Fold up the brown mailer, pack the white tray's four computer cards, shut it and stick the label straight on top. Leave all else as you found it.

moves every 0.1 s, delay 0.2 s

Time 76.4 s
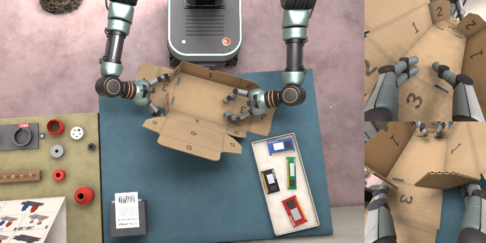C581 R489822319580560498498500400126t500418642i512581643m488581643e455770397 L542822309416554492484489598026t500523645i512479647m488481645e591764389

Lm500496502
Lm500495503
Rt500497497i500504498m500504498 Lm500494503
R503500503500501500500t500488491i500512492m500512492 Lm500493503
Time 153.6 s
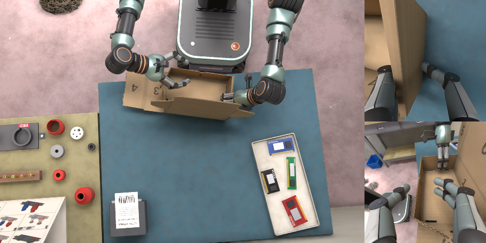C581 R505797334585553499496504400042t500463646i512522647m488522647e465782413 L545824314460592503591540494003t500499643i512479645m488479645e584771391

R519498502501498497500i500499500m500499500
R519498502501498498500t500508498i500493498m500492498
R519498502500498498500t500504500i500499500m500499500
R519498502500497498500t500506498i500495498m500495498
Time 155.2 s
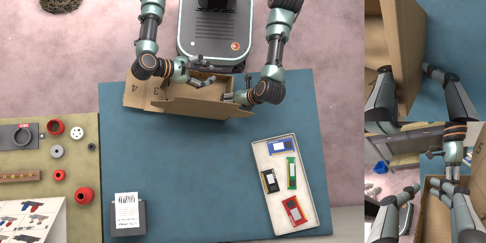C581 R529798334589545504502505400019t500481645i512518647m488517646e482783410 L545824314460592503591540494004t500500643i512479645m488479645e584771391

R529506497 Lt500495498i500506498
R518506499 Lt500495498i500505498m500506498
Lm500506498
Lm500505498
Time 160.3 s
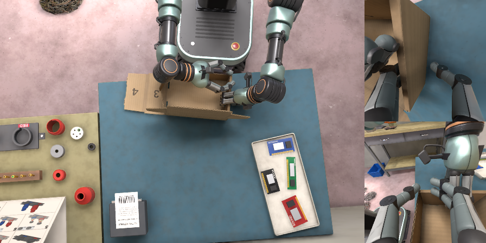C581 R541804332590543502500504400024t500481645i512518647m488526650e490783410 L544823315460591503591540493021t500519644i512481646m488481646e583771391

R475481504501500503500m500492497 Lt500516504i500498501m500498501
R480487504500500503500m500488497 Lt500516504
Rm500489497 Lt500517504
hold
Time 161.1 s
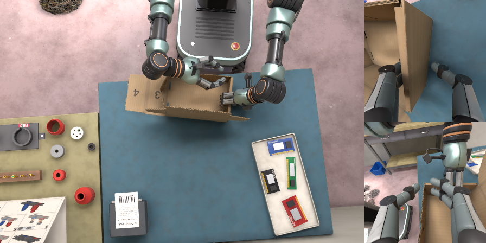C581 R533797333589546502500505400020t500481645i512518647m488518647e485784410 L544822314460591503591541493025t500521645i512479647m488479647e583771391

hold
R502500499 Lt500516503
hold
hold
R488499500494498502500t500496500i500504500m500504500 L501496501500500501500t500517503m500499500
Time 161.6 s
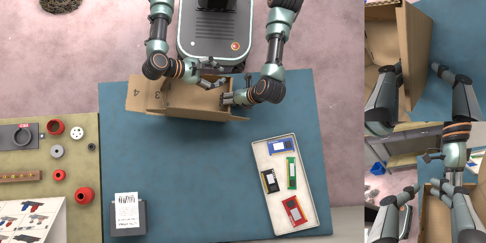C581 R533797333589546502500505400020t500481645i512518647m488518647e485783410 L544822314460591503591541493025t500521645i512479647m488479647e583771391

R476497500487495504500 L499485502
R469497500483494505500m500503500 L499473502499499504500
R469496501483494505500 L500464502497498506500t500497499
R470497501483494505500 L503463502498497508500t500488498
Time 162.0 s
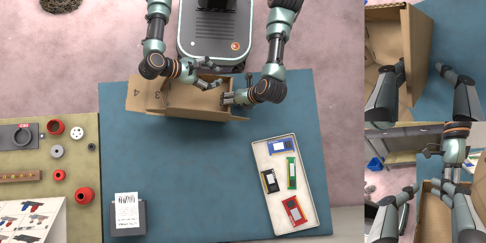C581 R525797332587550500505491401027t500477646i512521647m488521647e480783411 L544817314458590502590543494041t500537648i512479647m488478647e583771391

R473496500483493505500 L504468501501494507500t500487498
R476498497484491505500 L506480500505491506500
R477499495485490505500 L506488499507489505500t500496499
R480500494486490505500 L507494499509488504500
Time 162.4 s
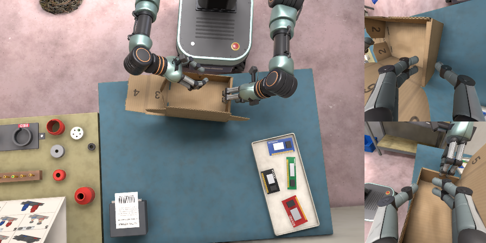C581 R513796332583555496517468407028t500477646i512522647m488522647e472783411 L545804314449586499586551501029t500525646i512479647m488478647e585773392

R482499495485490505500 L507495499509487504500
R483499495485489505500 L507496500509487504500
R485500494486488505500 L507497500509487504500
R486500493487488505500 L507497499509488504500
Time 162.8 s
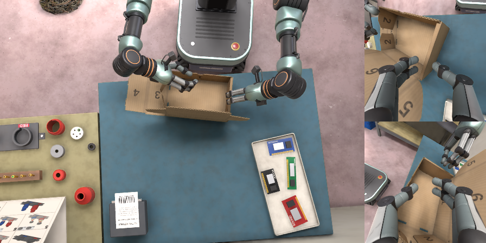C581 R506796329580559496530453417028t500477646i512522647m488522647e467780408 L547802314445583500582554521027t500523645i512479647m488478647e589773391

R486501493487488505500 L507498499509487504500
R486501493486488505500 L507497500509487503500
R486501493486488505500 L507497500509487503500
R486500493486488505500 L507497500509488503500
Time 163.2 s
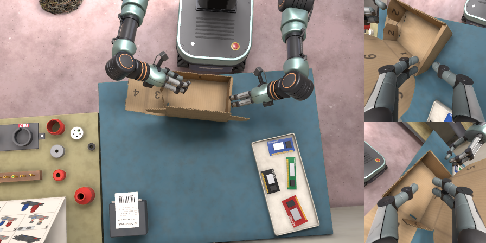C581 R499797325576564497549440437028t500477646i512522647m488522647e465776404 L550801313440580500572554545027t500523645i512479647m488478647e593773391

R486500493487488505500 L507498500509488504500
R486500493486488505500 L507497500509487504500
R487500493487489505500 L507497500509487504500
R486500493486489505500 L506497500509487503500
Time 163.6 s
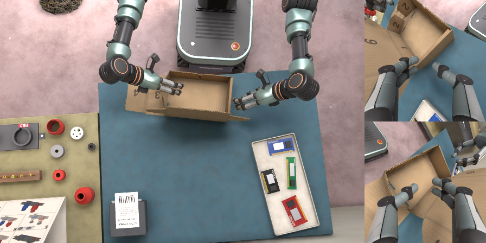C581 R493798322573569497562433459028t500477646i512522647m488522647e463773401 L552800312436577499559550563027t500523645i512479647m488478647e596774391

R486500493486488505500 L507498500509488503500
R486500493486488505500 L507497500509488504500
R488500494488489505500 L506497501508489504500
R492500497492493504500 L504498501505493502500
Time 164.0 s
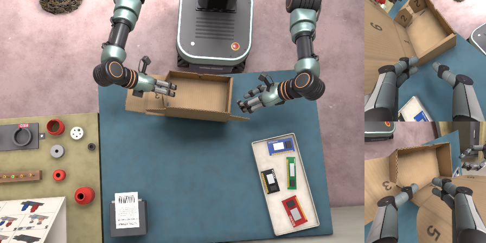C581 R487798318569573495571432484028t500477646i512522647m488522647e461770398 L555800312433574497544543579027t500523645i512479647m488478647e600775391

hold
R500499501 L501499501500499500500
R501499501
L500499501500500500500
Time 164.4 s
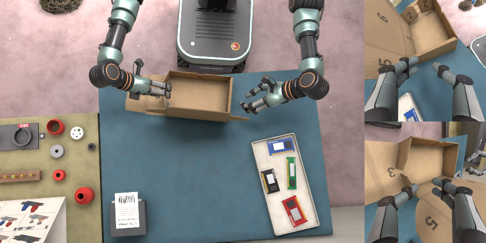C581 R484799317566575494574433493028t500477646i512522647m488522647e461769398 L556799312432573496538540583027t500523645i512479647m488478647e601775392

hold
hold
hold
R500498502
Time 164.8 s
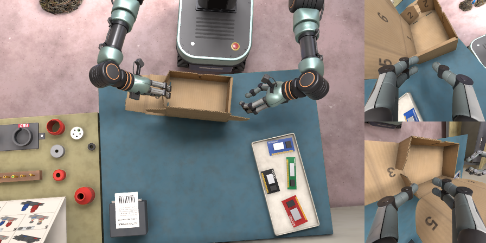C581 R485799317566575494574433493028t500477646i512522647m488522647e461769398 L556799312432573496538540583027t500523645i512479647m488478647e601775392

R500498503
hold
hold
hold
B500499500
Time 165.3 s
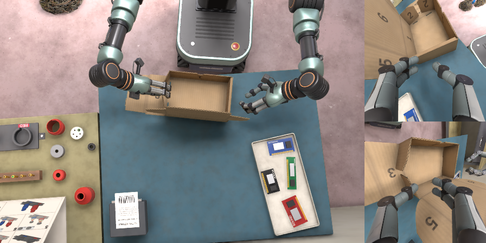C581 R484798317566575494574433493028t500477646i512522647m488522647e461769398 L556799312432573496538540583027t500523645i512479647m488478647e601775392

B499492500
B497478500
B494462500
B492449500
B491442500
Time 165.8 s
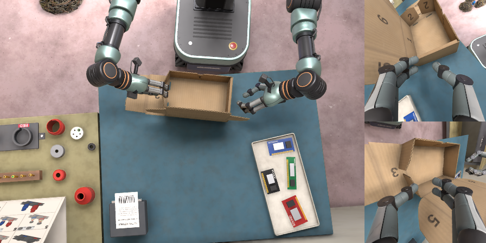C581 R476798319566575494575434493028t500477646i512522647m488522647e453769400 L547800314431572496537540584027t500523645i512479647m488478647e593775393

R496500502500500499500 B492442500
B492446500
B494458500
B496472500
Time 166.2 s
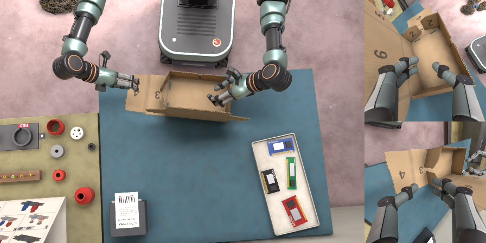C581 R450799324567574494574433493028t500477646i512522647m488522647e430769404 L521799319432573496538540583027t500523645i512479647m488478647e570775398

B498487500
R504498501
hold
hold
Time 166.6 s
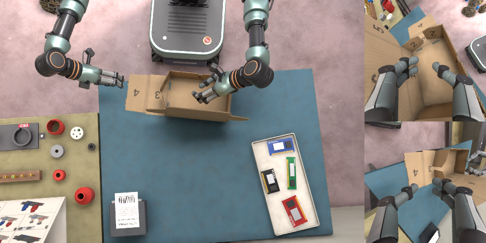C581 R446798325567574494574433493028t500477646i512522647m488522647e423769406 L517799320432573496538540583027t500523645i512479647m488478647e563775400

hold
hold
hold
hold
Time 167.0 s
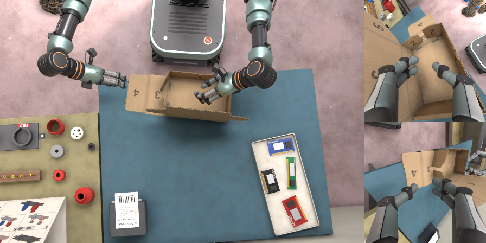C581 R446798325567574494574433493028t500477646i512522647m488522647e423769406 L518799320432573496538540583027t500523645i512479647m488478647e563775400

hold
L502499501
hold
R500505501 L499508497
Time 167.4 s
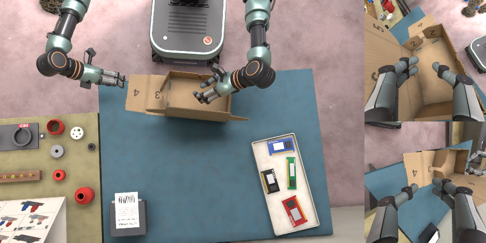C581 R446798325567574494574433493028t500477646i512522647m488522647e423769406 L518799320432573496538540583027t500523645i512479647m488478647e562775400

R500515501500500501500 L496524489499501500500
R500523501 L496538487
R500525501500500502500 L498543492
R500526501 L500538498
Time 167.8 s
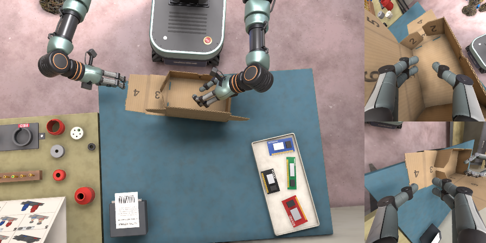C581 R446805325566575495575434493028t500477646i512522647m488522647e423770406 L516810316431573496539541583027t500523645i512479647m488478647e562773398

R501525502499501502500 L501527501
R500519502 L501520502
R500509502 L501516502
L501511501
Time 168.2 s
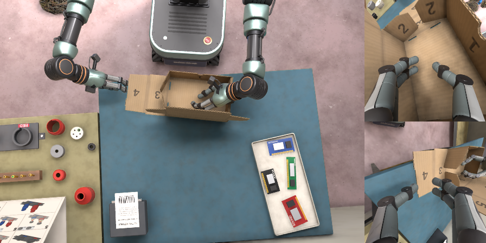C581 R446814326564576494576435492028t500477646i512522647m488522647e425771408 L516821316431573496539541583027t500523645i512479647m488478647e562773398

L501510501
L501508500t500506503
Lt500508504
Lt500510504
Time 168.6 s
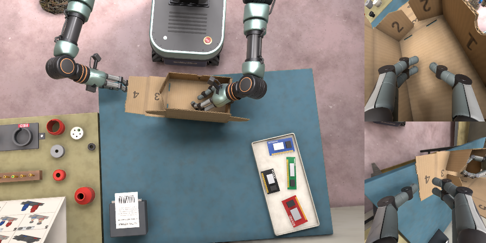C581 R446815326564576493576435493028t500477646i512522647m488522647e425771407 L516822316431572496538541583020t500516643i512479647m488478647e562772397

Lt500512504
Lt500513504
R500500499 Lt500515505
Lt500516505
Lt500517505
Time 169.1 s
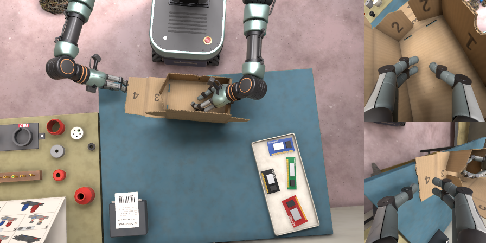C581 R446815326564576493576435493028t500477646i512522647m488522647e425771407 L516822315431572496538541583022t500517643i512479647m488478647e562772397

Lt500517504
Lt500518504
R501500499 Lt500519504
R505505494500498501500 Lt500519504
R509511489501497501500 Lt500520504
R511514491 Lt500520504
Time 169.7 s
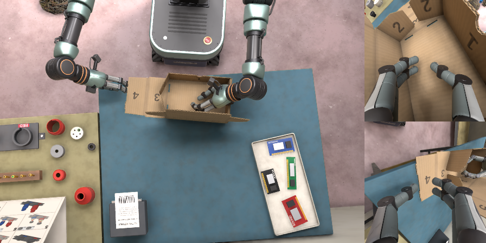C581 R446816325564577494576436493028t500477646i512522647m488522647e426770406 L516822315431572495538542583024t500519644i512479647m488478647e562772396

R510514496500499500500 Lt500521504
R509510499
R508504500 Lt500521504
R509502500
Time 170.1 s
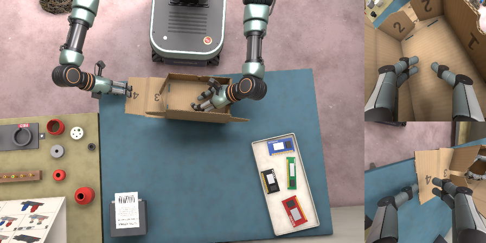C581 R450821322564577496576436495027t500478645i512522647m488522647e429767402 L516822315431572495538542582025t500521644i512479647m488478647e562772396

R510501500
Rt500498501
R505500500t500498501
R504499500500500497500
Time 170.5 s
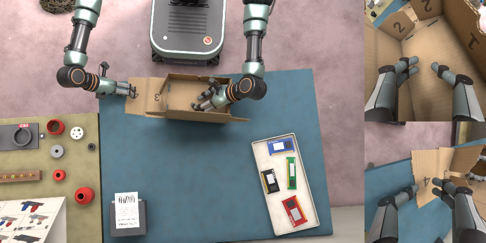C581 R452821322564577496577436495027t500477645i512522647m488522647e430768402 L516822315431572495538542582025t500521644i512479647m488478647e562772396

R503496500500500495500 Lt500522504
R503494500500500493500
R503491501499500492500
R503488501499500490500t500503500
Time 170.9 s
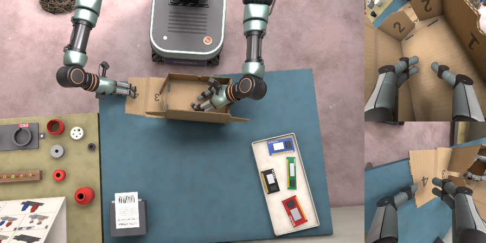C581 R453820322566575496574433495030t500475646i512522647m488522647e429768402 L516822315431572495538542582025t500521644i512479647m488478647e562772396

R504487500499500488500t500505499
R506486500499500488500t500506499
R509485499499500490500t500508498
R513484499t500509498
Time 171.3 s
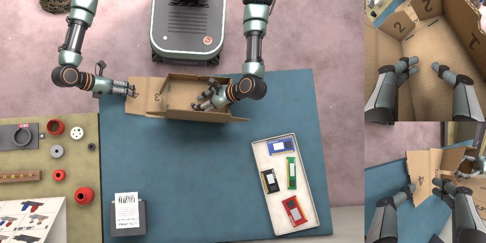C581 R453815322577564494564423495033t500472647i512522647m488522647e426766402 L516821315431573495538542582026t500522644i512479647m488478647e562772396

R517485499t500509498 Lt500520505
R520487499t500508499
R521491499500499497500t500506499
R516496499 Lt500519504
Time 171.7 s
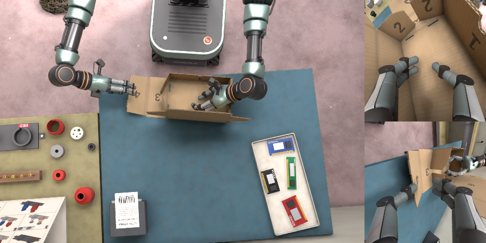C581 R456809322579561494561421495024t500480644i512522647m488522647e427767402 L516821315432573495539542582027t500522645i512479647m488478647e562772396

Rt500497502
Rt500494503 Lt500519504
Rt500491503
Rt500490504 Lt500518503
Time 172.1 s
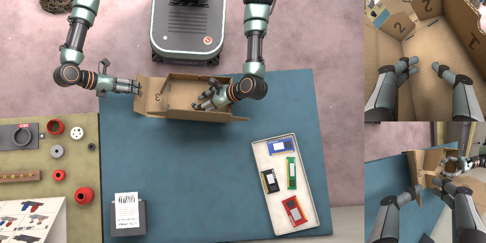C581 R460807321580559495559419496018t500486643i512522647m488522647e428767402 L517821315431573495538542582026t500522645i512479647m488478647e562772396

R501503501500500501500t500488504
R493507501501500504500t500487504
R485512502501500507500t500487504
R483518502501500509500t500488503
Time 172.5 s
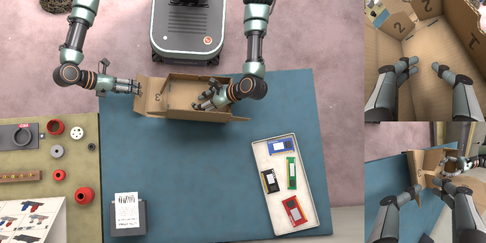C581 R458807322579561494561421496023t500482644i512522647m488522647e428767402 L517821315431573495538542582026t500522645i512479647m488478647e562772396

R486521502501500510500t500493502 Lt500518504
R489523501501500511500t500502499
R492523501501500511500t500506498
R496515500 Lt500517504
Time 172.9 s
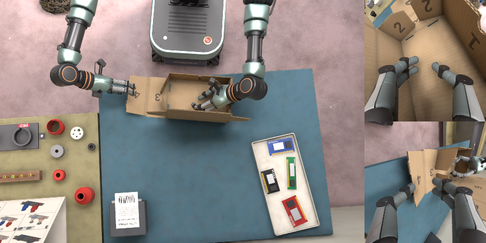C581 R452815322571570495570429495034t500470648i512522647m488522647e428767402 L516821315431573496538541583026t500522645i512479647m488478647e562772396

R498506500500500503500
hold
Rt500501500
R501496500
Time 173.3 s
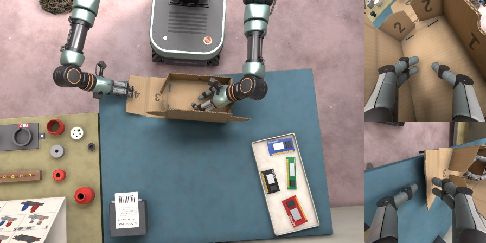C581 R450820322565576496575435495028t500476645i512522647m488522647e428767402 L516821315431573496538541583026t500522645i512479647m488478647e562772396

R502482502
R506470505 Lt500516504
R520478508500501500500
R536495509 Lt500516503
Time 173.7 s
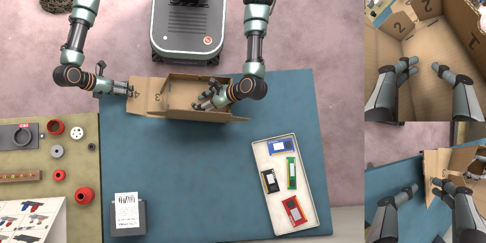C581 R451816323565576495576435495028t500477645i512522647m488522647e428769404 L516821315431573496538541583026t500522645i512479647m488478647e562772396

R546511507
R546517503
R542515500
R539510497
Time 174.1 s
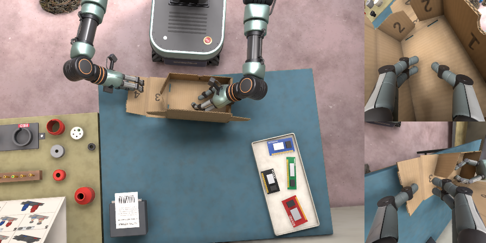C581 R467816326565576495576435494028t500477645i512522647m488522647e438775408 L516822315431573496538541583026t500521644i512479647m488478647e562772396

R537505496
R534502497 Lt500516504
R531500501
R528500506
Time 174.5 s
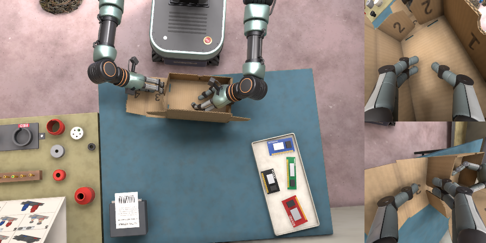C581 R481818325565576495575435494028t500477645i512522647m488522647e448775407 L516822315431573496538541583026t500521644i512479647m488478647e562772396

R523500513
R518500516
R511500511
R504500504 Lt500516505
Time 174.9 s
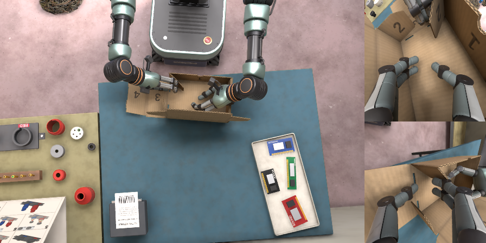C581 R493818329565576495575435494027t500477645i512521646m488521647e455779412 L516822315431573496538541583026t500521644i512479647m488478647e562772396

Ri500501500
Lt500517505
hold
Lt500517504
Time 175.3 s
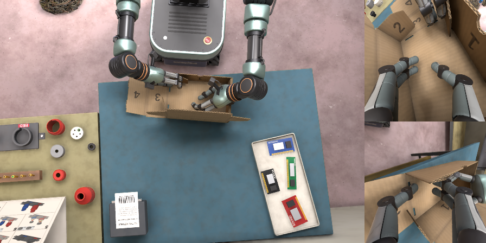C581 R494818330565576495575435494027t500477645i512521646m488522647e456779413 L517821315431573496538541583025t500521645i512479647m488478647e562772396

Ri500502501
R498500498
R488500490
R476500482
R464500485
R457499493i500499499 Lt500517503
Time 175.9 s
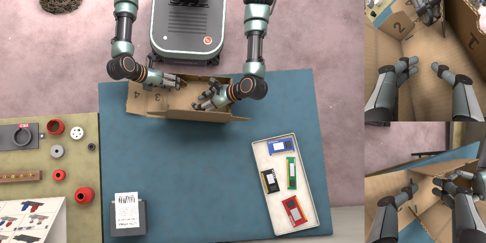C581 R489818327565576495575435494028t500477645i512523647m488522647e452777409 L517821315431572496538541583025t500521645i512479647m488478647e562772396

R453496500
R452491501
R454485499
R455482496
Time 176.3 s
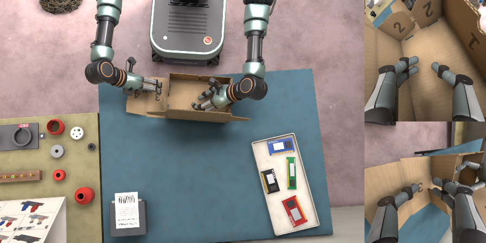C581 R470817325565576495575435494028t500477645i512522646m488522647e440775407 L516822315431573496538541583026t500521644i512479647m488478647e562772396

R456488494
R460499494
R475516496
R492527498
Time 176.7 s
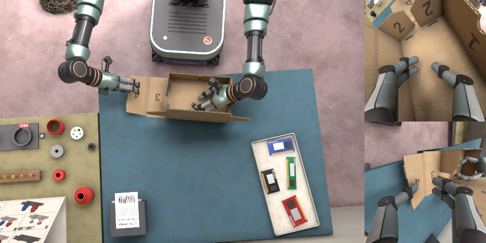C581 R451813323565576495575434494028t500477645i512522646m488522647e429769404 L516822315431573496538541583026t500521644i512479647m488478647e562772396

R501521499
R501509500
hold
hold
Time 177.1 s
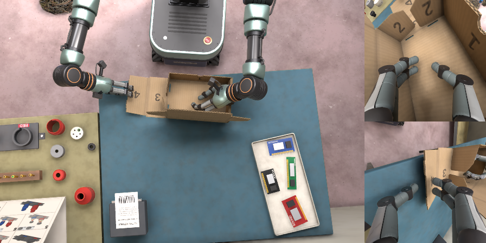C581 R450820322565575495575434494028t500477645i512522646m488522647e428768403 L516822315431573496538541583026t500521644i512479647m488478647e562772396

hold
hold
R511498498500499498500t500492500i500509500m500509500
R522494497500499495500t500483500i500517500m500517500 Lt500516504
R525483497499499490500m500516500
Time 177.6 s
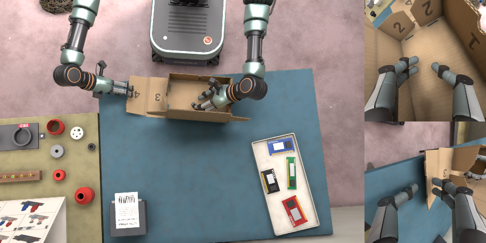C581 R451820322566575495575434495031t500475646i512523646m488523647e429768402 L516822315431573496538541583026t500521644i512479647m488478647e562772396

R521473498499500487500i500510500
R519467499499501488500
R520466499499501491500
R524467498499501493500
